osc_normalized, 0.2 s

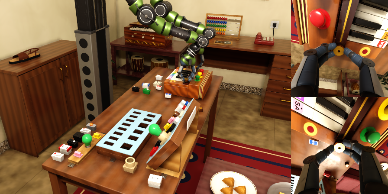R 545 -63 919, 1 0 -100, 87 50 0, 18, tips 0 -19 145, 12 16 146, -12 14 146. L 555 172 920, 1 -1 -100, -100 -9 -1, 17, tips 0 18 145, 12 -16 145, -12 -17 146. Base. Camera 813 -1469 1511, -32 83 -45, 94 35 0

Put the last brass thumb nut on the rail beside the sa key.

[0.003, 0.000, -0.007, 0.000, -0.001, -0.637, 0.96, 0.000, 0.000, 0.000, 0.000, 0.000, 0.000, 0.000, 0.000, 0.000, 0.003, 0.009, -0.001, -0.001, -0.001, -0.648, 0.97, 0.000, 0.000, 0.000, 0.000, 0.000, 0.000, 0.000, 0.000, 0.000, 0.000, 0.000, 0.000]
